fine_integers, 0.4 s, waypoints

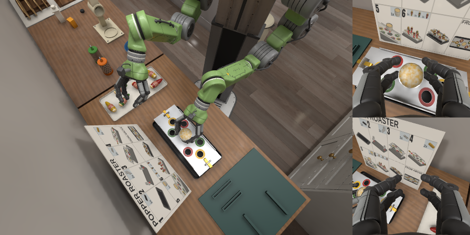R 592 -210 1117, 67 6 -74, 9 -100 0, 40, tips 18 -27 146, 18 28 146, -18 28 147, -18 -28 146. L 586 15 976, 70 -11 -70, -16 -99 0, 43, tips 18 30 146, 18 -30 146, -18 -33 147, -18 33 147. Base. Camera 769 95 1674, -32 -20 -93, -46 89 -3
59173,-21043,111668,-28992,-1241,-11151,3951,1842,-2747,14625,1842,2804,14650,-1842,2806,14650,-1842,-2772,14649,58587,1466,97574,28382,-2230,11828,4336,1844,2974,14619,1842,-2961,14635,-1842,-3326,14678,-1842,3313,14691,0,0,0

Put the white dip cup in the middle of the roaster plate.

59145,-21031,111685,-28989,-1239,-11151,3978,1842,-2766,14630,1842,2830,14656,-1842,2830,14656,-1842,-2799,14655,58568,1713,96556,28383,-2231,11828,4384,1844,2997,14624,1842,-2994,14641,-1842,-625,13976,-1842,611,13892,-2,2,-1
